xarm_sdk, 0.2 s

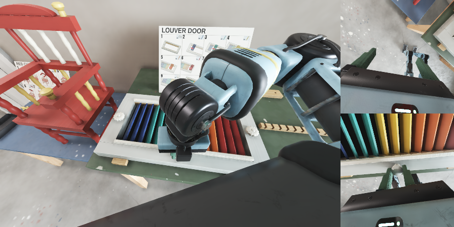R 311 -84 919, -1 -1 -100, -27 -96 1, 28. L 341 351 1029, 0 0 -100, 0 -100 0, 110. Base. Camera 202 -22 1261, 61 -18 -77, -28 -96 0
right.set_servo_cartesian([310.9, -83.8, 918.9, 179.3, 0.5, -15.6])
right.set_gripper_position(219)
left.set_servo_cartesian([340.9, 350.9, 1028.9, -180.0, 0.0, 0.1])
left.set_gripper_position(850)
base.move(0.0, 0.0, 0.0)

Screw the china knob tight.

right.set_servo_cartesian([311.8, -83.9, 919.9, 179.1, -0.6, -42.6])
right.set_gripper_position(1)
left.set_servo_cartesian([341.1, 351.4, 1028.7, -180.0, 0.0, 0.1])
base.move(0.1, -0.1, 0.0)
